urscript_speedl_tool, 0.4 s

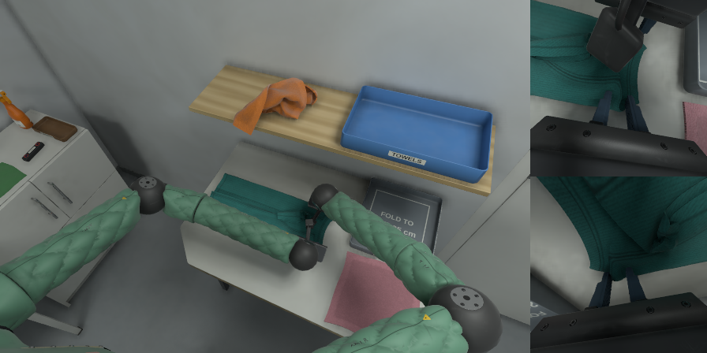R 154 1054 633, 10 94 34, -91 -5 42, 26. L 94 1053 498, 21 81 55, 91 5 -41, 25. Base. Camera 1072, -5 79 61, 100 7 0

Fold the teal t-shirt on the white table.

speedl(in_tool([0.000, 0.017, 0.003, 0.01, -0.01, 0.00]), a=5) # right
rq_move(226) # right
speedl(in_tool([0.000, -0.014, 0.001, 0.00, 0.00, 0.00]), a=5) # left
rq_move(227) # left
set_base([0.000, 0.000, 0.000])
